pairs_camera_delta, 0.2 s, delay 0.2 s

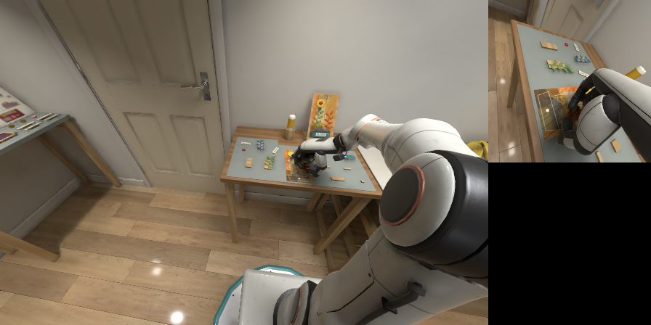R 268 36 726, -3 74 67, -63 -53 56, 10, tips 25 43 154, 26 86 156, 9 63 92, -14 60 81, -31 59 74. Base. Camera 536, 0 -73 -69

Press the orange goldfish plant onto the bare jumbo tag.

position x=+0 y=+8 z=+8 rotation rx=-0.6 ry=-0.5 rz=+0.6 grip=+1 thumb thumb_x=+0 thumb_y=-1 thumb_z=+0 index index_x=+0 index_y=+1 index_z=+0 middle middle_x=+0 middle_y=-1 middle_z=+0 ring ring_x=+0 ring_y=+0 ring_z=+0 little little_x=+0 little_y=+0 little_z=+0 | base forward=+0 left=+0 turn_left=+0.0
